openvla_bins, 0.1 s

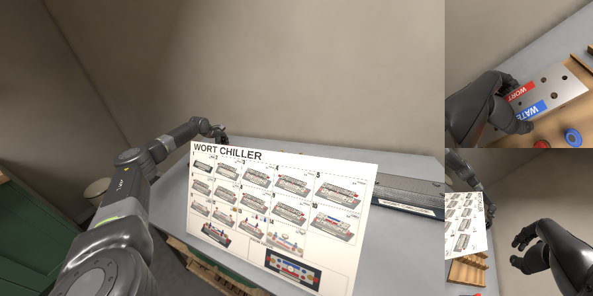R 304 -20 154, 3 27 96, -72 -66 20, 14, tips 15 32 124, 24 61 126, 6 61 125, -10 40 66, -21 39 60. L 4 1 819, 25 83 50, -45 55 -70, 69, tips 15 -5 125, 21 -89 126, 4 -89 125, -13 -90 122, -27 -87 109. Base. Head 47 24. Camera 476, -17 -82 -54

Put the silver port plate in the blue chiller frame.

128 128 128 128 128 128 37 128 128 128 128 128 128 128 128 128 128 128 128 128 128 128 128 127 127 128 128 128 144 128 128 128 128 128 128 128 128 128 128 128 128 128 128 128 128 128 128 128 128
